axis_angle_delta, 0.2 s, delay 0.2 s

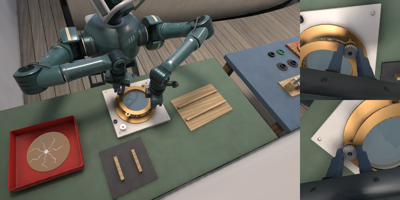R 301 -63 941, 0 1 -100, 51 86 1, 26. L 427 64 940, 0 0 -100, 95 -31 0, 26. Base. Camera 787 -193 1652, -45 30 -84, 39 91 11

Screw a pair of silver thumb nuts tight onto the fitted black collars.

right position: 0.0 -0.1 0.0; rotation: -0.01 0.00 -1.00 57.4; gripper: 0.0
left position: 0.1 0.1 0.0; rotation: 0.00 0.00 -1.00 57.0; gripper: 0.0
base: 0.0 0.0 0.0
